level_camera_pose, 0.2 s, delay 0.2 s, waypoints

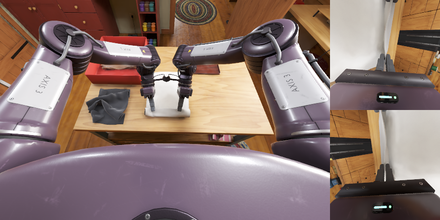R 78 558 299, -14 73 -66, 0 67 74, 5. L -64 559 301, 14 73 -66, 1 -67 -74, 5. Base. Head 0 63. Camera 603, 0 89 46, 100 0 0
R520640325486573434500567574005 L484640325514573434501433426005 B500500500 E500500

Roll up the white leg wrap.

R519643327486567427500574568005 L484643328514566427500426433006 B501499500 E504499
